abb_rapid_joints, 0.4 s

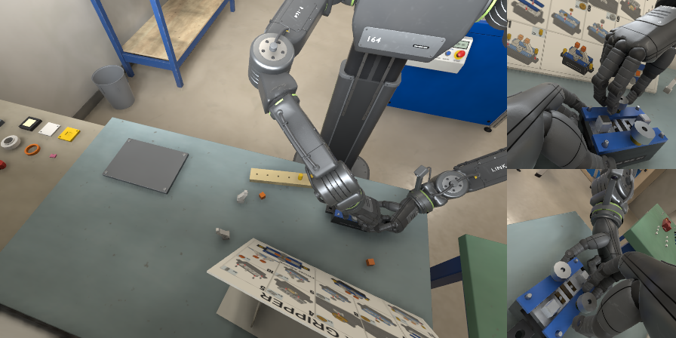R joints 79 19 -100 67 121 -55 -70, 537 -4 61, 1 -2 -100, -23 97 -2, 28, tips 12 19 105, 20 59 105, 5 59 106, -8 34 55, -18 33 50. L joints 52 44 -91 97 -17 -11 148, 511 34 30, 0 -85 -53, -100 0 0, 35, tips 12 -8 104, 12 -73 105, 5 -37 52, -8 -36 47, -18 -36 43. Torso joints 779. Base. Camera 855 -163 677, -52 -17 -84, -30 95 -1
T_ROB_R: MoveAbsJ [79.1,19.2,-100.4,66.9,120.7,-55.4,-69.6], vmax, fine, tool0;
T_ROB_R: g_MoveTo 28.0;
T_ROB_R: Set_thumb [12.1,18.7,104.6];
T_ROB_R: Set_index [20.2,59.3,105.4];
T_ROB_R: Set_middle [5.0,59.2,105.6];
T_ROB_R: Set_ring [-8.3,33.9,55.3];
T_ROB_R: Set_little [-17.7,33.1,49.7];
T_ROB_L: MoveAbsJ [51.8,44.4,-90.8,97.3,-17.0,-10.5,148.4], vmax, fine, tool0;
T_ROB_L: g_MoveTo 34.8;
T_ROB_L: Set_thumb [12.4,-7.6,104.4];
T_ROB_L: Set_index [12.2,-72.6,105.2];
T_ROB_L: Set_middle [5.3,-37.4,52.3];
T_ROB_L: Set_ring [-8.3,-36.2,46.9];
T_ROB_L: Set_little [-18.4,-35.5,43.0];
Set_torso [779.1];
Set_base [0.0,0.0,0.0];

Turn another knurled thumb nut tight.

T_ROB_R: MoveAbsJ [76.8,7.5,-96.3,45.3,123.8,-79.5,-101.2], vmax, fine, tool0;
T_ROB_R: g_MoveTo 17.9;
T_ROB_R: Set_thumb [13.2,23.6,104.6];
T_ROB_R: Set_index [20.3,55.4,105.4];
T_ROB_R: Set_middle [5.0,55.0,105.6];
T_ROB_R: Set_ring [-8.3,34.0,55.9];
T_ROB_R: Set_little [-17.4,33.1,49.8];
T_ROB_L: MoveAbsJ [51.2,44.3,-90.3,97.0,-17.4,-10.3,148.4], vmax, fine, tool0;
T_ROB_L: g_MoveTo 20.0;
T_ROB_L: Set_thumb [13.4,-21.6,103.4];
T_ROB_L: Set_index [14.3,-57.5,104.3];
T_ROB_L: Set_middle [5.3,-37.4,52.2];
T_ROB_L: Set_ring [-8.3,-36.2,46.8];
T_ROB_L: Set_little [-17.7,-34.7,43.1];
Set_torso [781.6];
Set_base [0.1,0.0,0.0];
